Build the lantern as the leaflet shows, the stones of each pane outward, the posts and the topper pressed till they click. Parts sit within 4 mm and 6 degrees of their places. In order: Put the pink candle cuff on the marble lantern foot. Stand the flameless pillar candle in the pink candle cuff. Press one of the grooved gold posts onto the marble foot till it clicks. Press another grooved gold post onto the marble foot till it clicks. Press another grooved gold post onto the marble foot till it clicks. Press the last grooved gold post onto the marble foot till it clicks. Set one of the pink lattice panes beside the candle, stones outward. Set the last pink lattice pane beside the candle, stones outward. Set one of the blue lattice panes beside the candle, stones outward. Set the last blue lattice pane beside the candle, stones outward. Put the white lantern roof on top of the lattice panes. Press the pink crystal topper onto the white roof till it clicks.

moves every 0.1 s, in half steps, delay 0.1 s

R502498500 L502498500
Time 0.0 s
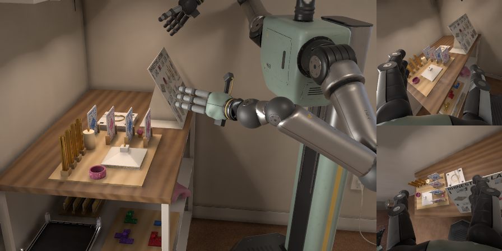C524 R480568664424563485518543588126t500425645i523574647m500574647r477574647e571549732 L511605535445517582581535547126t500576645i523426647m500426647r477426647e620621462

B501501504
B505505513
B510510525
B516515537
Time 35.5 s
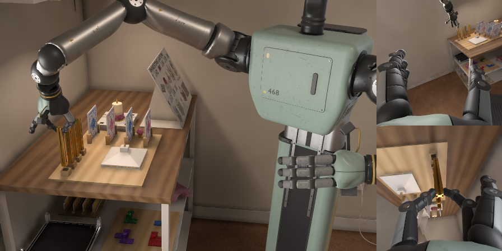C524 R398633546497593537401493509009t500486644i523585642m500513645r477586642e461538556 L557604435406517530534535587126t500576645i523426647m500426647r477426647e687621446

R442490573
R443488586
R461488599i500499500r500497501
R483488605r500496502
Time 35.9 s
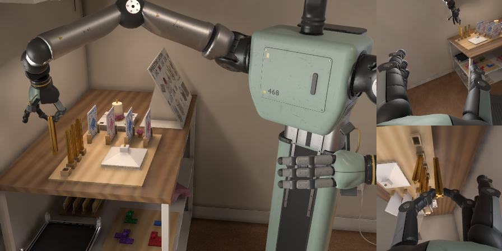C524 R386630561497593537401493509009t500486644i523580645m500513645r477584642e459543557 L556605435406517530534535587126t500576645i523426647m500426647r477426647e687621446

R503490610r500495502
R517492609i500498501r500496502
R521492609
R521494609e515484574
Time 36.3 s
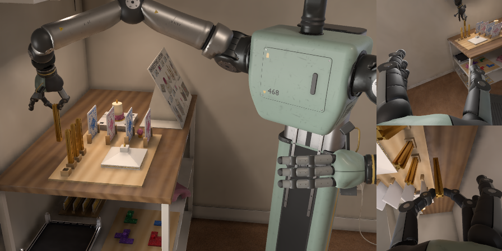C524 R385628585497593537401493509009t500486644i523580644m500513645r477579644e459541573 L557604435406517530534535587126t500576645i523426647m500426647r477426647e687621446

R522494607e518488570
R527494606
R528496605
R531496606
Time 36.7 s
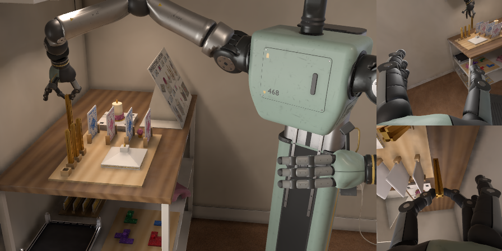C524 R390627609497593537401493509009t500486644i523578645m500513645r477578645e463538591 L556604435406517530534535587126t500576645i523426647m500426647r477426647e687621446

R533496605
R535500606
R538500602e532494553
R541500603e535490547
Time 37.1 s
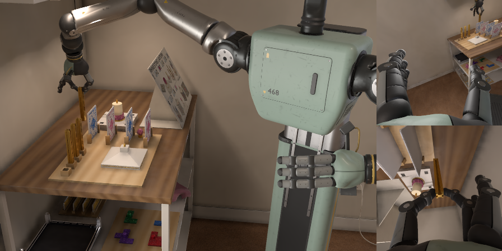C524 R396627632497593537401493509009t500486644i523578645m500513645r477578645e470539606 L556604435406517530534535587126t500576645i523426647m500426647r477426647e687621446

R541498603503498501500
R542502602
R542502602
R541502599
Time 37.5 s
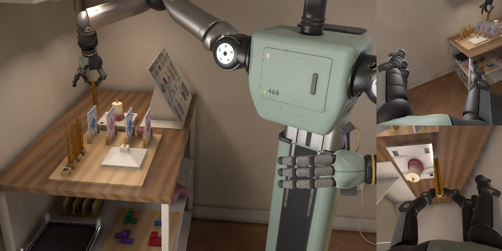C524 R405628655496592538401492508009t500486644i523578645m500513645r477578645e478537617 L556604435406517530534535587126t500576645i523426647m500426647r477426647e687621446

R535506584
R527512561500500500500
R517520534
R508522514
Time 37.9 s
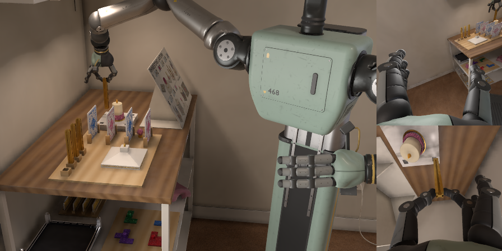C524 R413631674496592538401493509009t500486644i523578645m500513645r477578645e482539623 L557604435406517530534535587126t500576645i523426647m500426647r477426647e687621446

R505516504
R503506501
hold
hold
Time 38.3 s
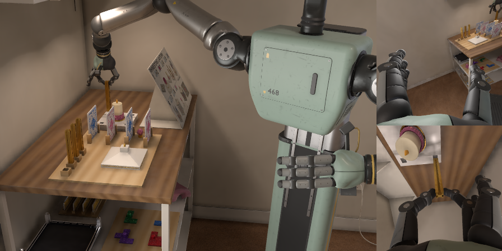C524 R413635676497592538401493509009t500486644i523578645m500513645r477578645e482541624 L556604435406517530534535587126t500576645i523426647m500426647r477426647e687621446

hold
R503498501
hold
R507502501499496503500
